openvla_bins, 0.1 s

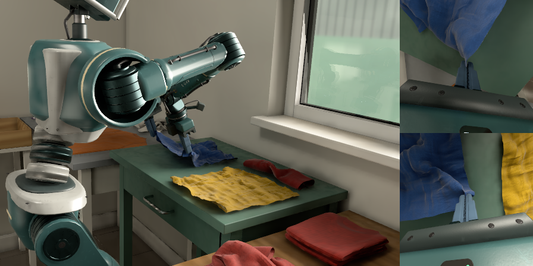R -42 55 1443, 24 86 45, 54 27 -80, 2. L -180 0 1638, 28 88 38, -76 44 -48, 2. Base. Camera 1291, 4 -97 -24

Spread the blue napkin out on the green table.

122 133 126 126 128 129 1 123 133 125 129 127 129 6 128 128 128
